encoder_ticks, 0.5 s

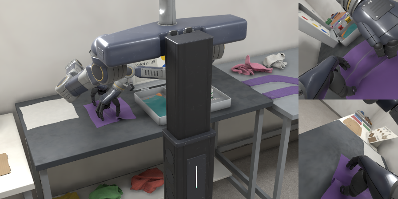R joints 10 45 -72 78 60 -61 -31, 423 113 19, 0 0 -100, 8 100 0, 60, tips 15 10 124, 24 84 126, 6 84 125, -10 40 66, -21 39 59. L joints 18 61 -62 39 89 -77 -85, 581 97 19, 0 -1 -100, 8 100 -1, 59, tips 15 -10 124, 24 -84 125, 6 -84 125, -10 -40 66, -22 -39 60. Torso joints 636. Base. Camera -1145 629 924, 81 -38 -45, -44 -90 -3
2161,2562,1233,2936,2735,1353,1695,60,15,10,124,24,84,126,6,84,125,-10,40,66,-21,39,59,2256,2738,1341,2494,3056,1167,1078,59,15,-10,124,24,-84,125,6,-84,125,-10,-40,66,-22,-39,60,636,0,0,2048

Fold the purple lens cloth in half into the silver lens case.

2171,2564,1234,2954,2735,1339,1702,61,15,9,124,24,84,126,6,85,125,-10,40,66,-21,39,59,2261,2741,1342,2502,3055,1160,1083,66,15,-7,124,24,-88,125,6,-87,125,-10,-41,66,-21,-39,60,636,0,0,2048
